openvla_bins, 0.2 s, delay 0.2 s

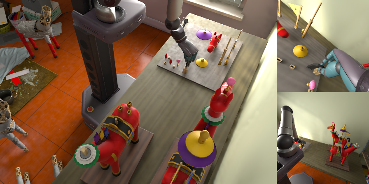R 276 -174 1229, 2 63 78, 82 43 -37, 0, tips 15 36 124, 16 55 126, 6 44 68, -10 40 60, -21 40 54. Base. Camera 1672, 0 -58 -81

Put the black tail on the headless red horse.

127 119 112 128 128 128 0 128 128 128 128 128 128 128 129 128 128 128 128 128 129 128 128 128 128
